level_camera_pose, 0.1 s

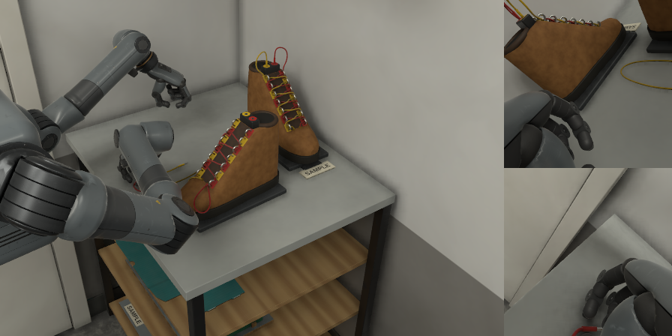R -304 948 1254, -1 100 0, -64 0 77, 6, tips 17 30 108, 25 62 109, 6 44 75, -13 40 67. L -222 843 1481, 0 100 -1, -99 -1 -17, 5, tips 18 -31 107, 25 -62 109, 6 -44 74, -13 -40 67. Base. Camera 951, 0 58 81, 100 0 0
R424737563499600500436500577006t500500500i500500500m500500500r500500500 L444711620500600499401499483005t500500500i500500500m500500500r500500500 B500500500

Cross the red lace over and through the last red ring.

R424737563499600500436500576006t500499500 Lt500501500i500501500m500500499
